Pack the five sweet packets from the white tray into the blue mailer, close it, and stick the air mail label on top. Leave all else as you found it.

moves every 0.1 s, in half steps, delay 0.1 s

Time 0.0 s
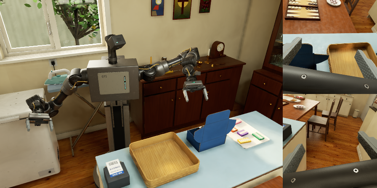C527 R353677482546515413422461452110e317708587 L581650517510550414401502490110e596615636

hold
R500496500 L500496500
R500488500e500488500 L500488500e500488500
R500476500e500476500 L500476500e500476500
R500464500e502462501 L500462500e500462500
R500454500e498454499 L500452500e500454500
R500442500e492444497 L500442500e500448500
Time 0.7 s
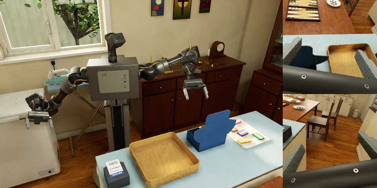C527 R353673482546515413422461452110e317704587 L581646517510550414401502489110e596611636

R500442500e493444495 L500444500e500448500
R500448500e498450499 L500448500e500452500
R500454500e502454501 L500454500e500452500
R500452500e502454501 L500452500e500452500
R499452502e500452500 L500452500e500452500
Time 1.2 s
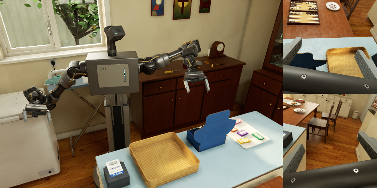C527 R353660482546515413422461452110e316691586 L581633517510550414401502489110e596599636

R499450502e498452499 L500450500e500452500
R500454500e500454500 L500454500e500454500
R500454500e500454500 L500454500e500454500
R500458500e502456501 L498458499e500456500
R500456500e500456500 L498456499e500456500
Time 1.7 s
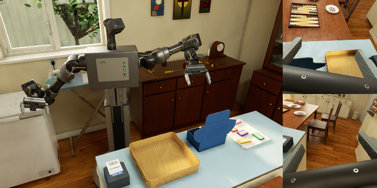C527 R353648482546515413422461452110e316680586 L582621517510550414401502489110e596587636

R500456500e500456500 L500456500e500456500
R500456500e502456501 L500456500e500456500
R500454500e502454501 L500454500e500454500
R500452500e500452500 L499452502e500454500
R500452500e500452500 L500452500e500452500
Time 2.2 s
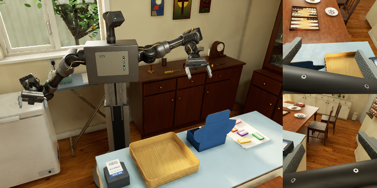C527 R353638482546515413422461452110e316669586 L581611517510550414401502489110e596577635

R500458500e506458502 L500460500e500454500
R500470500e511466506 L500470500e502460501
R500484500e509480505 L500484500
hold
hold
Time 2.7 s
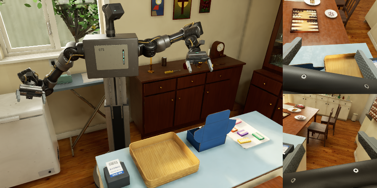C527 R353629482546515413422461452110e317660587 L581602517510550414401502490110e596567636

hold
hold
R510502478506504500500 L495516485502500507500
R523506453513508498500 L487536470506498513500
R538510422522514497500 L480560448510498520500
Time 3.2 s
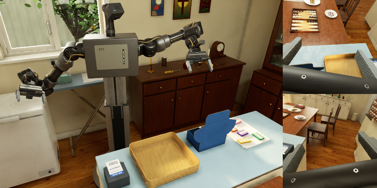C527 R354629481546516412421461452110e317660586 L581603517510550414401501489110e596567635

R548514402529518497500 L475572434513496524500
R553516398531520496500 L471576428514498526500
R553516404533520497500e491434348 L462574429517498525500
R553516417536522496500e500422347 L456570433516498521500
R552514427535522498500e502404352 L447566434517500517500
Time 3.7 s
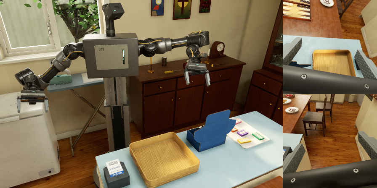C527 R365633460535534413414474456110e312650557 L575619502501559420402483487110e605582612

R550516437535522498500e510394365 L438566429519502513500e486604349
R548518449536522496500e524396375 L429560426521504507500e474568348
R546514461534522495500e530394387 L426550429519504500500e466530356
R545514474533520497500e529382402 L427540438518504496500e464502368
R543514488533518497500e523366417 L429532443516504491500e455482378
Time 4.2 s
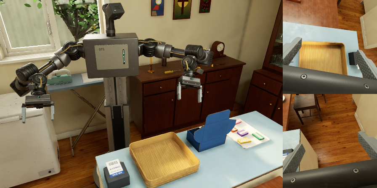C527 R378637446521557421407488467110e317627526 L560634485493571430404476485110e602604577

R541512498533520497500e528358427 L427526444517504487500e449466376
R540514506533520497500e537364437 L427520442517504483500e436452375
R541514510533522497500e550376444 L428514440516504478500e427438376
R536514513531518496500e550400454 L436510447513504477500e430428394
R527510514524516498500e543430469 L447506458510504478500e434434417
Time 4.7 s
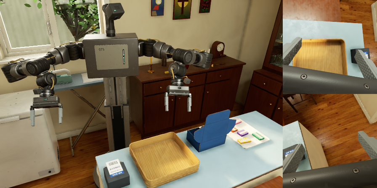C527 R388640445511576436402497480110e325596509 L543640471500580440402489486110e589595548

R517506512515508499500e528462482 L468502476507502486500e456456450
L484498492
hold
R501498503500500500500
hold
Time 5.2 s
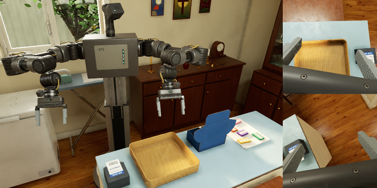C527 R391641447507583444401500487110e331586505 L536641465507583445401500487110e580586536

R500500500
B500500499
B500500494
B500500485
B500500474
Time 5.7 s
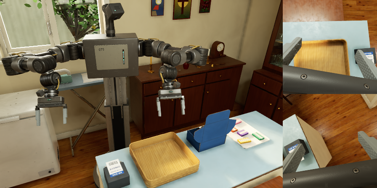C527 R391641447507583444401500488110e330586505 L535641464507583445401500488110e580586535

R496500501 L496500499 B500500464
B500500455
B500500446
R496500501 L496498501 B500500438
R497500503 B500500433
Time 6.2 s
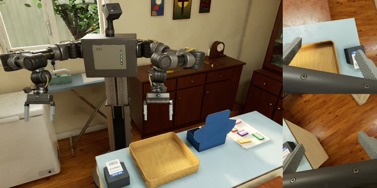C527 R369641456499583444400500501110e317586522 L514641453499583444400500501110e568586517

L497498501 B500500427
B500500422
B500500418
L497500501 B500500417
R499498502 B500500414
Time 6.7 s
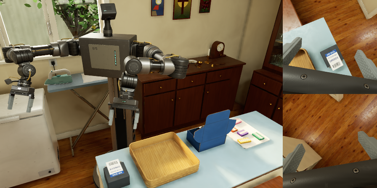C527 R331641481484583446404500528110e298587559 L470641440485583447404500528110e539586488

R499498502500502500500 B500500415
B500500415
B500500418
B500500422
B500500428
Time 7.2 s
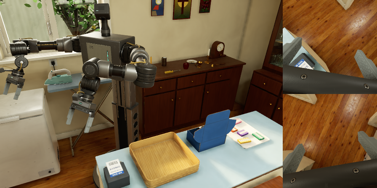C527 R297641521469583454417500556110e289586605 L418641440469583454417500555110e498586465

B500500433
B500500440
R503500499 B500500448
L504498499 B500500457
R503500497 B500500464
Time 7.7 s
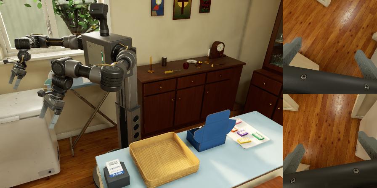C527 R281641558459583462432500573110e292586641 L379641451460583462432500573110e463586457

R503498497 B500500475
R503498497500498500500 L503500497 B500500485
R501498496 B499500494
B495500499
L504500499 B488500501
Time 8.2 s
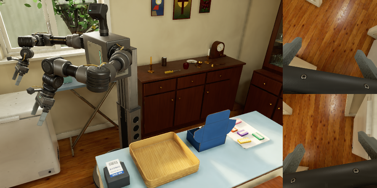C527 R277641571456583465438500578110e295586653 L367641457457583465438500578110e451586455

R504498501 B480500501
L507496505 B473500501
B466500500
B458500500
B452500500
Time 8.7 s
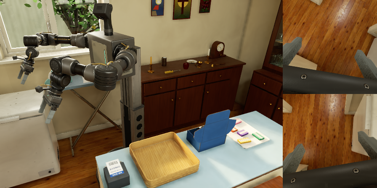C527 R286642577456583465438500578110e304586659 L376641463457583466438500578110e460586462

B446500501
B441500501
B436500501
B432500501
B429500501
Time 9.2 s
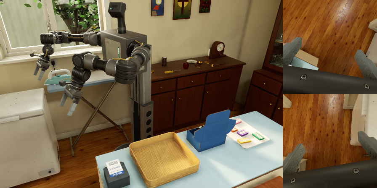C527 R308642594456583465438500578110e326586677 L399641481457583465438500578110e483586480

B426500500
B426500500
B424500501
B425500501
B424500501
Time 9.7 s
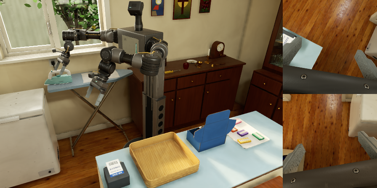C527 R338641618456583465437500578110e356586700 L429641504457583465437500578110e512586503

B427500500
B430500501
B432500501
B436500501
B441500500
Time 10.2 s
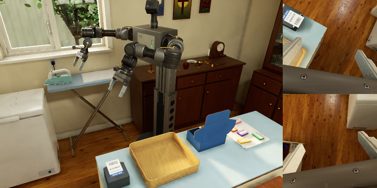C527 R367641641456583465437500578110e385586723 L459641528457583465437500578110e542586527

B447500500
B452500500
B459500500
B466500500
B473500501
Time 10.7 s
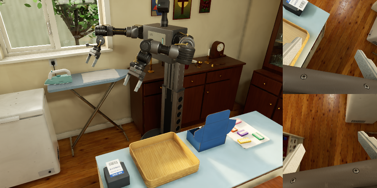C527 R388641658456583465437500578110e405586740 L480641545457583465437500578110e563586544

B481500501
B488500500
B496500501
B501500505
B504500513
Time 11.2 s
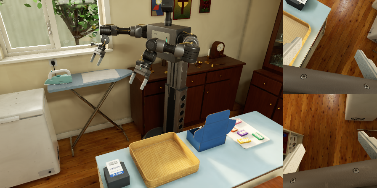C527 R396641663456583464437500578110e412587745 L487641550457583465437500578110e570586549

B505500522
R503500497 B507500530
R506498496 L507500498 B508500538
B510500546
B511500553
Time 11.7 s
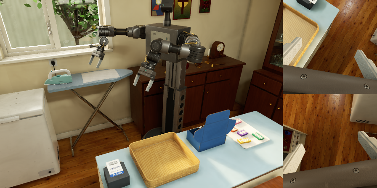C527 R397641647460583461431500572110e407587730 L498641542460583461431500572110e581586549

R499500497 B513501559
R499500497 L501500498 B515501567
B516501571
B517501576
B518501580
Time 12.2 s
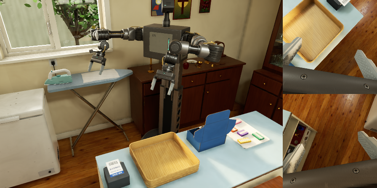C527 R408641607469583453417500555110e400586691 L530641527469583454417500555110e610586552

R504498499 B519501584
L502500501 B519501586
B519502586
B519502588
B519502586
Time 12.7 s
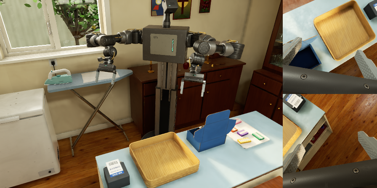C527 R438641559484583446404500528110e405586636 L577641518484583447404500528110e646586566

B519502586
B519502584
B519502582
B518501577
B516501573
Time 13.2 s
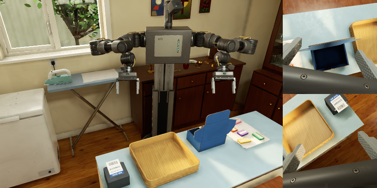C527 R481641521501583444400500498110e426586585 L626641525501583444400500498110e678586591

R497500501 B515501568
R497498503 B514501563
B513501556
B511501550
R497500501 L498500499 B509501542
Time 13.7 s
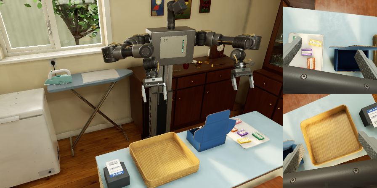C527 R521641501515583446403500474110e453586550 L662641540514583446403500474110e696586616

L496498499 B507501534
B506501526
B504501517
R493500502 L496498499 B502501509
hold
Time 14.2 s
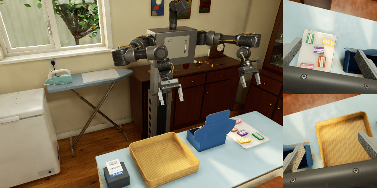C527 R542641496521583448407500463110e468586537 L677641550520583448407500463110e702586629

R496500501
hold
hold
hold
R502500501500500500460 L509524499498500499497e504500506 B500500500
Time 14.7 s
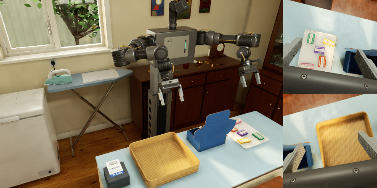C527 R542641496521583448407500463110e468587536 L677641550521583448407500463110e702586629

R500500500500500500460 L518550496498500499491e508502513
R498500499500500500460 L527580495496500499500e513514524
L534598493494500498495e512534526
R500498500500500500460 L538608495492502497500e515556531
R502500501500500500460 L540614495492502497494e512572532
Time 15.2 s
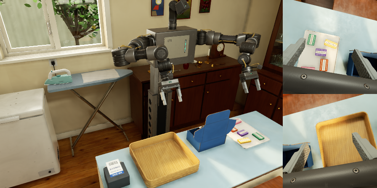C527 R542641495521583448407500463081e468586536 L681654548522582447407500463096e704589633

R502498501500500500468 L539610493e508570526
L539610493494500498495e505566523
L538612495492500497500e501566522
L538610495492500497494
L538612495492500497500
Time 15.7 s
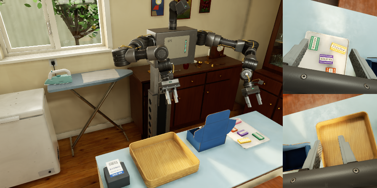C527 R542641496521583448407500463034e468587536 L691680547523579443407500463085e705604638

L539610493492502497494
L539612493492502497500
L537610492492502497495
L537608492492500497500
L534606493492500497497
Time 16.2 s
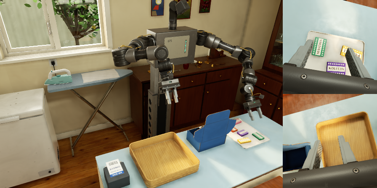C527 R542641496521583448407500463034e468587536 L700707545524576439407500464068e702620639

L530588494
L520568497496502499500
L512536496
L504516501498500499500
hold
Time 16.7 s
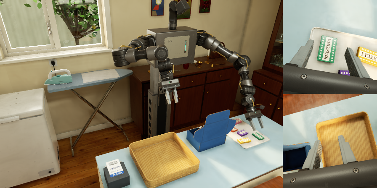C527 R542641495521583448407500463034e468587536 L707726544525573436407500464065e695633636

hold
hold
L502514494
L503530491
L503542486
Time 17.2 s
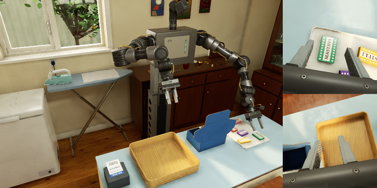C527 R542641496521583448407500463034e468587536 L707727544525573436407500464065e694633636

L502544484
L504542484
L502536488
L502520494
hold
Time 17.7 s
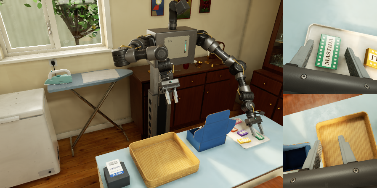C527 R542641495521583448407500463034e468587536 L708737540525573436407500464065e685641630

hold
L502498501498500499475
hold
L500500500
hold
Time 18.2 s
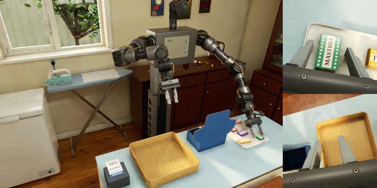C527 R542641496521583448407500463034e468587536 L708738540525572435407500464061e684642629

hold
hold
hold
L500500500502500501496
hold
hold
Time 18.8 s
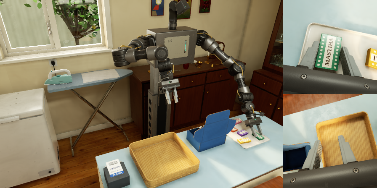C527 R542641496521583448407500463034e468587536 L708738540525572436407500464044e684642629

hold
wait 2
L497474501502500501500
L490446503504498501500e543448511
L464422504505498504500
L431424509509500505500
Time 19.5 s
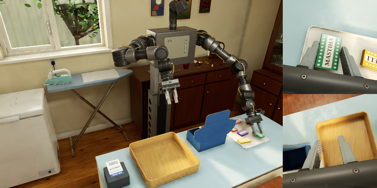C527 R542642495521583448407500463034e468587536 L707731540525574437407500463044e688638630

L402438514509500503500
L385456514509500503500
L376468515508500503500
L374470512508500503500
L376472515508500503500
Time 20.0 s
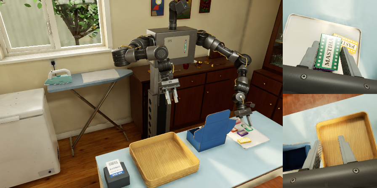C527 R542641496521583448407500463034e468587536 L682719543523578442407500463044e694629631

L376472513508500503500
L376474509507500505500e462508452
L375476498508500503500
L376482483508498503500
L379490471508498503500
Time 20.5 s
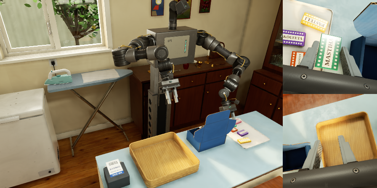C527 R542641496521583448407500463034e468587536 L653713545521582447407500463044e688630623

L381498458506498502500
L384504450506500502500
L387506442506500502500
L389506441506500502500
L390506439504500501500
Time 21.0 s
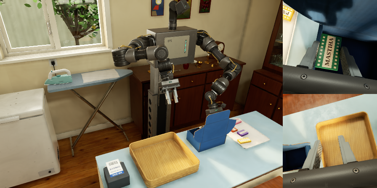C527 R542641496521583448407500463034e468587536 L626713534520585451407500462044e666636606

L394506441504500501500
L412504449
L431502461501500503500
L465502479
L487500493
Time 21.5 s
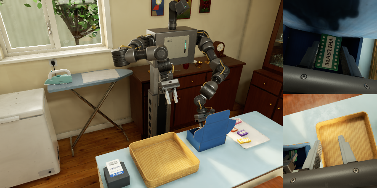C527 R542642495521583448407500463034e468587536 L604714521519586453407500462044e640636594

L502500501500500500500
hold
hold
L499528497
L499558496
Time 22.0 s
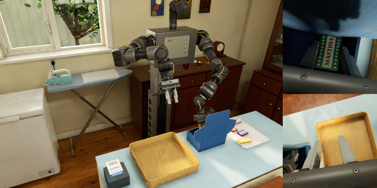C527 R542641496521583448407500463034e468587536 L604715521519587453407500462044e638636593

L502590494
L505598493
L503592497
L501572498498500499511
L498540499
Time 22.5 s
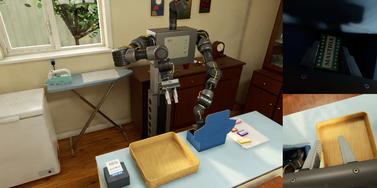C527 R542641495521583448407500463034e468587536 L604735520519587454408500462044e629642596

hold
L503502499
hold
hold
hold
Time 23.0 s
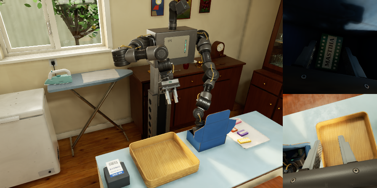C527 R542641496521583448407500463034e468587536 L605738520519586453408500462055e624645597

hold
L498476506
L496448511
L496418518
L498402525500500500503
L519406535
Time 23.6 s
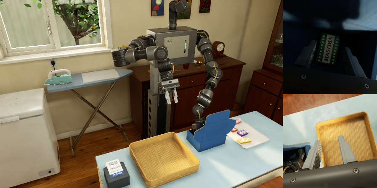C527 R542642495521583448407500463034e468587536 L604730521519586453408500462055e632642596

L547424547498498499507
L575454557496498499500
L590476562494496498504e603496539
L600490564495496496500e602496547
L600496564495496496500
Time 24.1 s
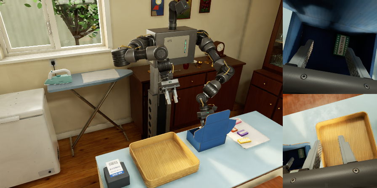C527 R542642495521583448407500463034e468587536 L615715532520585451408499461066e654639601

L599502563495496496500
L596508564494496498504
L597516562494496498500
L597522562494496498500
L595530562493496495500
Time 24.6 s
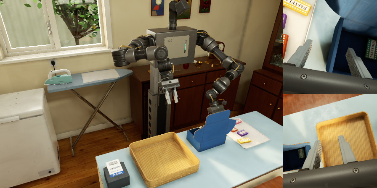C527 R542641496521583448407500463034e468587536 L638715548524582448409500458070e676637615

L594534559493496495500
L590538558492496497500
L587536554492496497500
L572530547494496498500e536482541
L555522537
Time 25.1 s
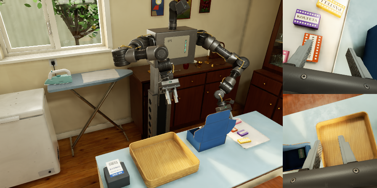C527 R542641496521583448407500463034e468587536 L660724562528578445411500455070e692633631

L531512520498498499500
L513504507498500499500
L500500500
hold
hold
